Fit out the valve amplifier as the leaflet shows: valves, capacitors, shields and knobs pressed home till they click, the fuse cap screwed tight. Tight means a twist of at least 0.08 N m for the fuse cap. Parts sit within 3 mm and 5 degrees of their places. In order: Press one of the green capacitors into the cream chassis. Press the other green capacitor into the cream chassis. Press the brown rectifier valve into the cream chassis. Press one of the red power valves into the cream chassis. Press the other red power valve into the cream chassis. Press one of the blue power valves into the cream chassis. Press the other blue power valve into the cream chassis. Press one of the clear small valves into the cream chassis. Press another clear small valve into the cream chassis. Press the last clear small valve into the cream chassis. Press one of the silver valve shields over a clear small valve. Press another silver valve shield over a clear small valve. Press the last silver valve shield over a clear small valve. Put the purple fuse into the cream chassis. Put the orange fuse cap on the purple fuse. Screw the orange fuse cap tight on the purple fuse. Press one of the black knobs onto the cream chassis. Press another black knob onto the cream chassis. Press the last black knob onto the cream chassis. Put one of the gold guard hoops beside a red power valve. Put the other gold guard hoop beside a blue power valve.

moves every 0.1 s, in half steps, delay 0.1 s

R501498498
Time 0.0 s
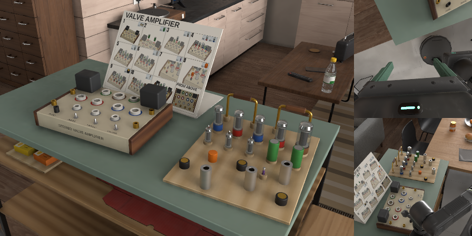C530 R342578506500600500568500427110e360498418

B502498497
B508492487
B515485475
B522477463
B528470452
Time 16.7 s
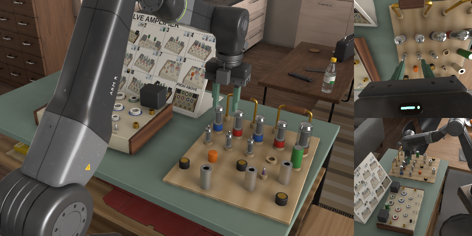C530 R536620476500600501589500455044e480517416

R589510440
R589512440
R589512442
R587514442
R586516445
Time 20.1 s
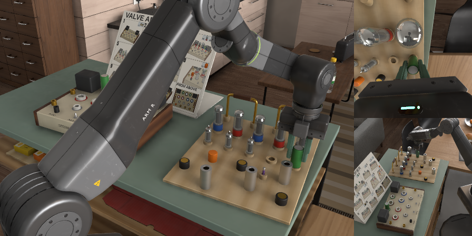C530 R578641449500600500589500455027e510532412

hold
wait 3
R498478499
R496458499
R489444505
R478442511
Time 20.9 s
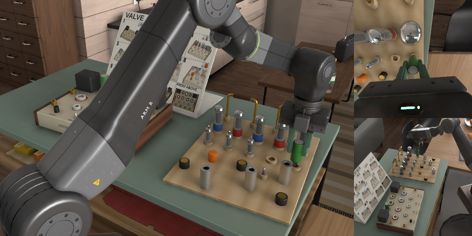C530 R578635449500600500589500455027e508530411

R466442520
R453444528
R437448538
R427454546
R419460550
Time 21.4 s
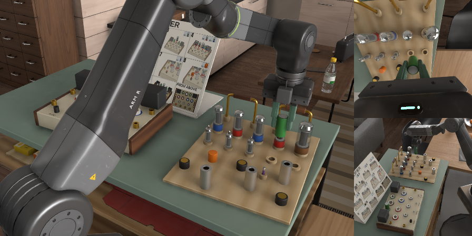C530 R565621457500600500589500455027e498522410

R417466550
R416470553
R414474555
R412478554
R412480554
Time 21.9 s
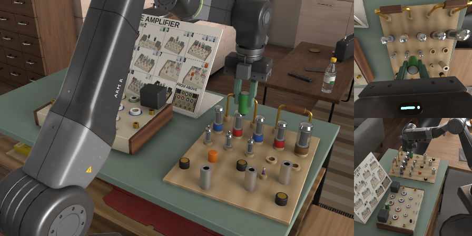C530 R543613473500600500589500455027e484517413

R412482554
R413484556
R413484556
R412486554
R414488553
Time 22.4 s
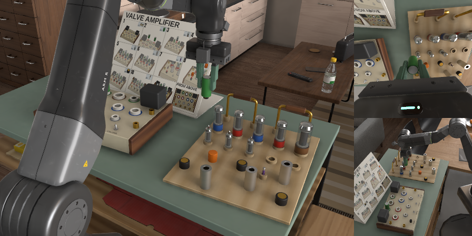C530 R519609488500600500589500455027e472515417

R414488555
R413488556
R412488554
R412488554
R413490556
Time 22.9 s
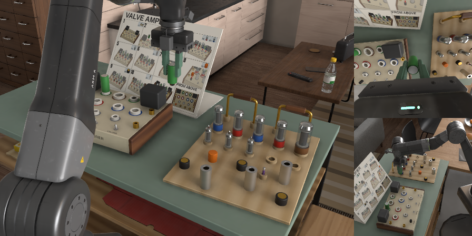C530 R495606504500600500589500455027e462517423

R414498555
R416506553
R423516547
R434526542
R450538530
